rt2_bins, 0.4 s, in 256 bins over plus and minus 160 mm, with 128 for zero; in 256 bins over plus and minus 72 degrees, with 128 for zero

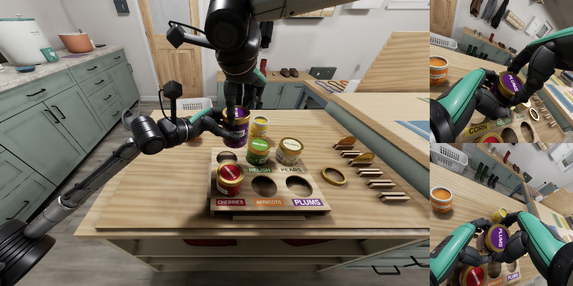R 508 -55 244, 0 -2 -100, 89 -45 1, 65, tips 10 7 124, 25 87 125, 6 87 125, -10 43 56, -22 41 51. L 507 -54 199, -1 -93 -37, -100 1 -1, 65, tips 13 -10 124, 21 -89 125, 4 -91 126, -13 -89 122, -28 -85 109. Base. Head 0 30. Camera 179 1 434, 75 0 -67, 0 -100 0

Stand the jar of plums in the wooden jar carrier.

0 128 128 128 128 128 128 123 129 128 128 128 128 128 128 128 128 128 128 128 128 128 128 128 128 128 128 128 128 121 129 128 128 128 128 128 128 128 128 128 128 128 128 128 128 128 82 128 128 128
